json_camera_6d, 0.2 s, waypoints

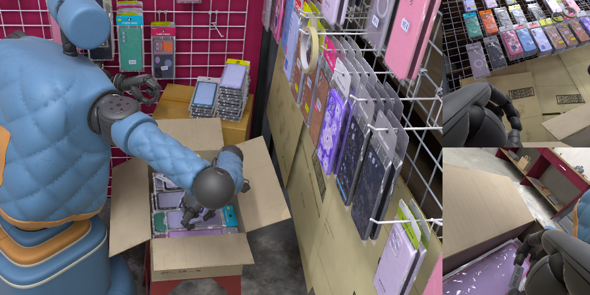R -67 219 1515, -6 79 60, -86 27 -44, 18, tips 17 23 107, 26 71 109, 6 44 75, -13 40 66. L -217 -158 1784, 70 71 7, -67 61 41, 0, tips 17 -39 107, 24 -50 109, 6 -44 71, -13 -40 63. Camera 1684, 6 -80 -60
{"right": {"position": [-0.067, 0.219, 1.515], "rotation": [0.511, 0.544, -0.665, -0.857, 0.270, -0.438], "gripper": 0.018, "thumb": [0.017, 0.023, 0.107], "index": [0.026, 0.071, 0.109], "middle": [0.006, 0.044, 0.075], "ring": [-0.013, 0.040, 0.066]}, "left": {"position": [-0.217, -0.158, 1.784], "rotation": [-0.248, 0.337, -0.908, -0.673, 0.615, 0.411], "gripper": 0.000, "thumb": [0.017, -0.039, 0.107], "index": [0.024, -0.050, 0.109], "middle": [0.006, -0.044, 0.071], "ring": [-0.013, -0.040, 0.063]}}

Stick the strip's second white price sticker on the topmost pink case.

{"right": {"position": [-0.067, 0.219, 1.515], "rotation": [0.515, 0.541, -0.664, -0.855, 0.273, -0.441], "gripper": 0.021, "thumb": [0.017, 0.022, 0.107], "index": [0.027, 0.078, 0.112], "middle": [0.006, 0.044, 0.074], "ring": [-0.013, 0.040, 0.066]}, "left": {"position": [-0.217, -0.158, 1.785], "rotation": [-0.252, 0.337, -0.907, -0.679, 0.606, 0.414], "gripper": 0.001, "thumb": [0.017, -0.039, 0.107], "index": [0.024, -0.049, 0.108], "middle": [0.006, -0.044, 0.070], "ring": [-0.013, -0.040, 0.063]}}
